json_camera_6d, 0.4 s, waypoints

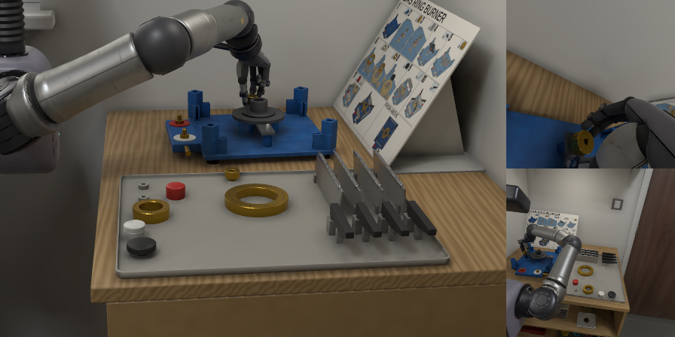R -6 -148 1733, -3 94 35, 45 -30 84, 33, tips 12 17 104, 20 62 105, 5 62 105, -8 34 55. Base. Camera 549, 2 -93 -36
{"arm": {"position": [-0.006, -0.148, 1.733], "rotation": [-0.893, -0.179, 0.413, 0.450, -0.296, 0.843], "gripper": 0.033, "thumb": [0.012, 0.017, 0.104], "index": [0.020, 0.062, 0.105], "middle": [0.005, 0.062, 0.105], "ring": [-0.008, 0.034, 0.055]}, "base": [0.000, 0.000, 0.000]}

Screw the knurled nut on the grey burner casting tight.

{"arm": {"position": [-0.003, -0.147, 1.733], "rotation": [-0.991, 0.033, -0.133, -0.136, -0.353, 0.926], "gripper": 0.032, "thumb": [0.012, 0.016, 0.104], "index": [0.020, 0.061, 0.105], "middle": [0.006, 0.062, 0.105], "ring": [-0.008, 0.034, 0.056]}, "base": [0.000, 0.000, 0.000]}
